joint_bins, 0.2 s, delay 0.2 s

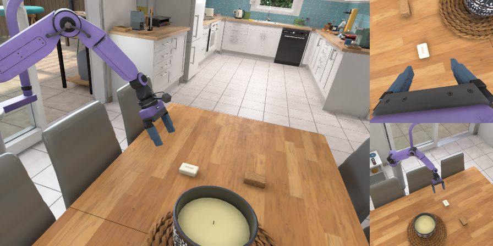R joints 21 -66 52 86 -49 30 -91, 553 263 163, 51 -2 -86, -6 -100 -1, 94. Camera 829 -464 633, -24 85 -47, 94 32 9

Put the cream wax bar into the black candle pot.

116 144 157 98 117 125 130 255
